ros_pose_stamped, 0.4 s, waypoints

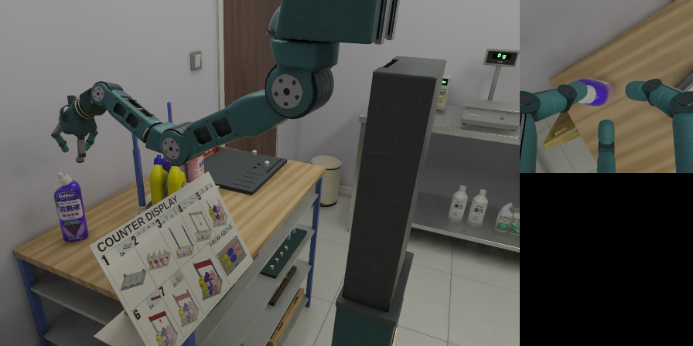R 781 -24 294, 43 -14 -89, -80 -52 -30, 45, tips 0 -31 153, 27 15 152, -27 16 152. Base. Camera -188 693 718, 41 -82 -41, -89 -46 2
pose: {position: {x: 0.7809, y: -0.0245, z: 0.2941}, orientation: {x: -0.842, y: 0.488, z: -0.225, w: 0.050}}
gripper: {position: 0.0453}
thumb: {thumb_x: 0.0000, thumb_y: -0.0309, thumb_z: 0.1527}
index: {index_x: 0.0268, index_y: 0.0155, index_z: 0.1524}
middle: {middle_x: -0.0269, middle_y: 0.0155, middle_z: 0.1523}
base: {forward: 0.0000, left: 0.0000, turn_left: 0.000}

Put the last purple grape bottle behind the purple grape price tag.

pose: {position: {x: 0.7840, y: 0.0176, z: 0.2641}, orientation: {x: -0.798, y: 0.552, z: -0.220, w: 0.102}}
gripper: {position: 0.0454}
index: {index_x: 0.0267, index_y: 0.0158, index_z: 0.1523}
middle: {middle_x: -0.0268, middle_y: 0.0159, middle_z: 0.1522}
base: {forward: -0.0001, left: 0.0000, turn_left: 0.000}
